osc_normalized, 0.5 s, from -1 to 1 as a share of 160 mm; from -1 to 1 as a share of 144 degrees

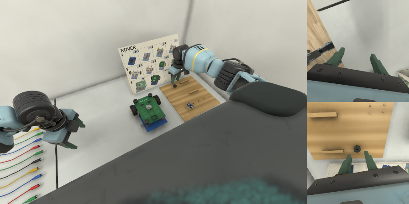R 597 -441 815, 0 0 -100, -19 98 0, 39. L 432 163 911, 1 0 -100, 88 -47 1, 78. Base. Camera 143 -34 1370, 52 -27 -81, -46 -89 0

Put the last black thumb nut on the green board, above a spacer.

[-0.038, -0.015, -0.139, 0.000, 0.000, -0.007, 0.29, 0.000, 0.000, 0.000, 0.000, 0.000, 0.000, -0.41, 0.000, 0.000, 0.000]
